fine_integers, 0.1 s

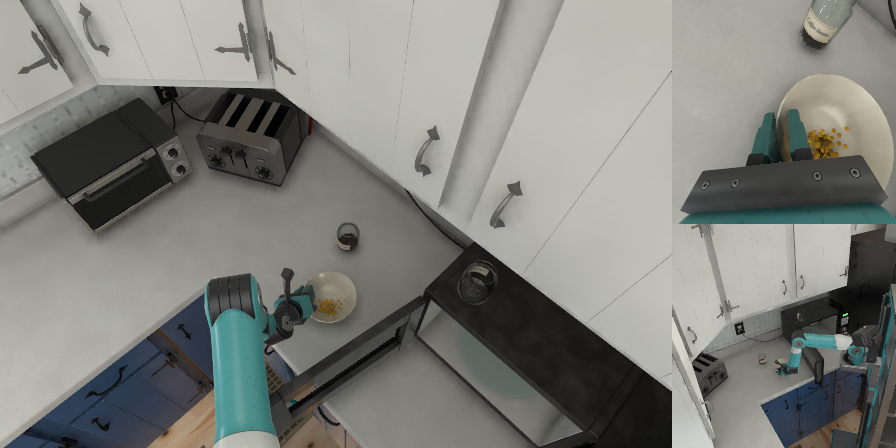R 771 -134 49, 75 -31 -58, -6 -91 41, 15. Camera 255 -249 1205, 54 3 -84, 3 -100 -2
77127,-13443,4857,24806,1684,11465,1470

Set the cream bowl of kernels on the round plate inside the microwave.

77228,-13479,4866,24811,1685,11474,0
